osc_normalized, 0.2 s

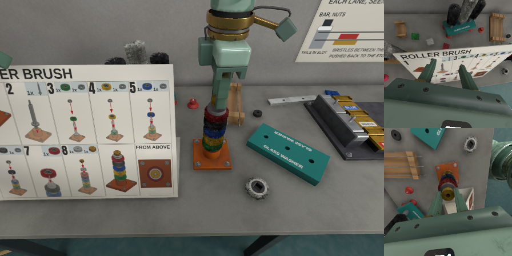R 517 -55 202, 0 1 -100, -100 -7 0, 28. L 482 317 303, 51 -16 -85, -29 -96 0, 55. Base. Head 0 46. Camera 220 0 417, 70 0 -72, 0 -100 0

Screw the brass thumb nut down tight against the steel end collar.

[0.000, -0.002, -0.001, 0.004, 0.000, -0.602, 0.57, 0.000, 0.000, 0.000, 0.000, 0.000, 0.000, 0.00, 0.000, 0.000, 0.000, 0.000, 0.000]
